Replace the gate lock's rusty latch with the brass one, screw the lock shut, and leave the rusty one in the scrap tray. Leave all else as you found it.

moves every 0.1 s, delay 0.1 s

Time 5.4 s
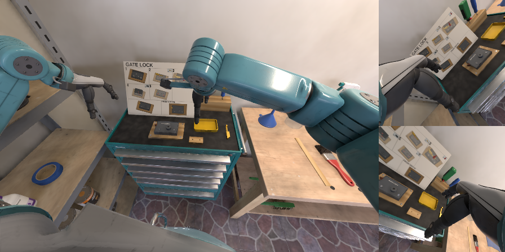C547 R511575340500600500526500597096t515488623i521606624m504606625e572541291 L422575346500600500474500403096t515512623i521394624m504394625e378565275

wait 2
R498501499499500502500
R495503498498501505500e501500500
R491505496497501507500e501498500
R488506494495501510500e504500499
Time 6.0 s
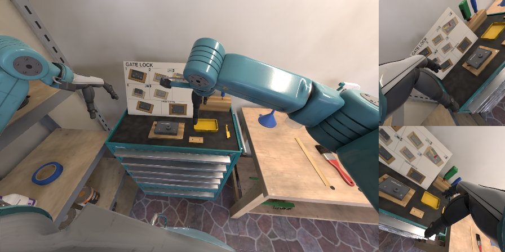C547 R508576339494600498526504596096t515488623i521606624m504606625e572541291 L422575346500600500474500403096t515512623i521394624m504394625e378565275

R485507491493502514500e505500499
R481508489492504517500e505500499
R478507486490506520500e506500499
R476506483486507522500e506500499
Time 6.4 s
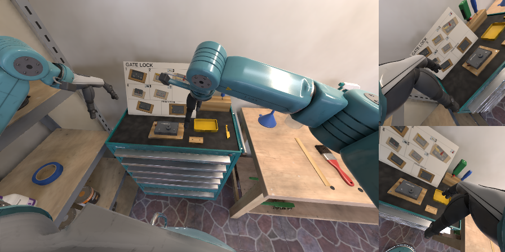C547 R500579334471595487528522593096t515488623i521606624m504606625e574541290 L422575346500600500474500403096t515512623i521394624m504394625e378565275

R473502482484509525500e506500499
R471498480481512527500e508500498
R471494478477515529500e509500498
R471489479473518530500e509499498
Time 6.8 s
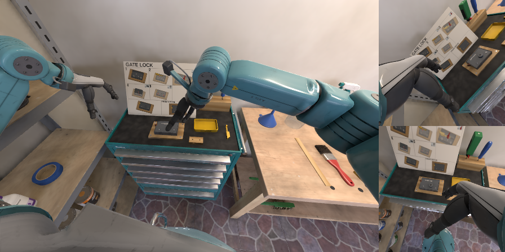C547 R487578325435570472528557577096t515488623i521606624m504606625e577541290 L422575346500600500474500403096t515512623i521394624m504394625e378565275

R472482481469520531500e511500497
R474476485465523532500e511501497
R478470490461526532500e511501497
R483466497457528531500e513501496
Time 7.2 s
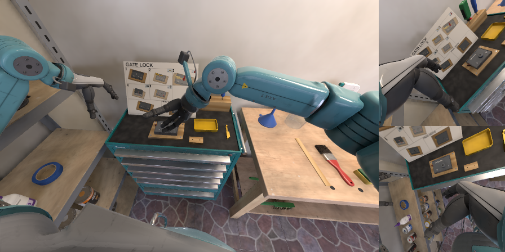C547 R474566319405519477511594531096t515488623i521606624m504606625e581541288 L422575346500600500474500403096t515512623i521394624m504394625e378565275

R488463506453530531500e512500496
R495463515448531530500e512500496
R502466523445531530500e513500495
R507471530443531529500e511499496
